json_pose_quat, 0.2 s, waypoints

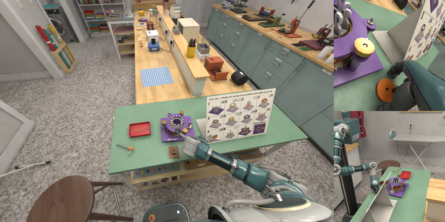R 405 -244 14, 1 0 -100, 50 -87 0, 72, tips 15 3 125, 24 90 125, 6 90 125, -10 40 66, -22 39 60. Base. Head -10 50. Camera 127 -18 730, 63 -11 -77, -18 -98 0
{"arm": {"position": [0.405, -0.244, 0.014], "rotation": [0.000, 0.966, 0.257, 0.006], "gripper": 0.072, "thumb": [0.015, 0.003, 0.125], "index": [0.024, 0.090, 0.125], "middle": [0.006, 0.090, 0.125], "ring": [-0.010, 0.040, 0.066], "little": [-0.022, 0.039, 0.060]}, "base": [0.000, 0.000, 0.000], "head": [-0.176, 0.873]}

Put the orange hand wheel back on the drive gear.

{"arm": {"position": [0.405, -0.243, 0.013], "rotation": [-0.002, 0.966, 0.257, 0.006], "gripper": 0.063, "thumb": [0.015, 0.007, 0.125], "index": [0.024, 0.084, 0.125], "middle": [0.006, 0.085, 0.125], "ring": [-0.010, 0.040, 0.065]}, "head": [-0.175, 0.873]}
